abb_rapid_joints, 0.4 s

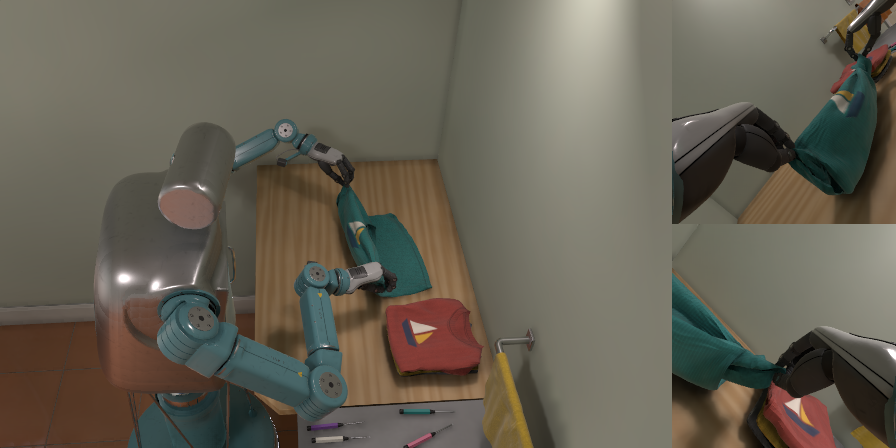R joints 65 17 -83 114 -10 -85 78, 529 25 892, 51 10 -85, 84 16 52, 2, tips 16 43 122, 22 60 125, 4 60 124. L joints 2 44 29 105 94 -60 -46, 489 411 912, 44 -28 -85, -71 46 -53, 0, tips 15 -43 123, 21 -56 125, 4 -52 123. Torso joints 245. Base. Camera 241 -1049 2220, 11 70 -71, 99 -14 2
T_ROB_R: MoveAbsJ [65.1,17.2,-82.8,113.7,-9.8,-85.2,78.0], vmax, fine, tool0;
T_ROB_R: g_MoveTo 1.6;
T_ROB_R: Set_thumb [15.5,43.3,121.7];
T_ROB_R: Set_index [21.7,60.0,124.8];
T_ROB_R: Set_middle [3.7,59.7,123.8];
T_ROB_L: MoveAbsJ [1.9,44.2,29.2,104.9,93.5,-60.3,-46.4], vmax, fine, tool0;
T_ROB_L: g_MoveTo 0.0;
T_ROB_L: Set_thumb [15.1,-43.2,122.7];
T_ROB_L: Set_index [21.1,-55.5,125.4];
T_ROB_L: Set_middle [4.2,-51.7,123.4];
Set_torso [245.2];
Set_base [0.0,0.0,0.0];

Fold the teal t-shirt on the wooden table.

T_ROB_R: MoveAbsJ [61.9,17.6,-85.9,116.1,-10.6,-87.5,79.8], vmax, fine, tool0;
T_ROB_R: g_MoveTo 0.0;
T_ROB_R: Set_thumb [17.1,55.3,116.5];
T_ROB_R: Set_index [20.4,48.8,120.6];
T_ROB_R: Set_middle [4.0,55.9,122.1];
T_ROB_L: MoveAbsJ [-5.8,41.6,32.5,105.8,94.9,-63.8,-52.8], vmax, fine, tool0;
T_ROB_L: Set_thumb [17.4,-58.7,116.1];
T_ROB_L: Set_index [20.1,-42.6,120.1];
T_ROB_L: Set_middle [4.6,-48.6,121.9];
Set_base [0.0,0.1,0.0];
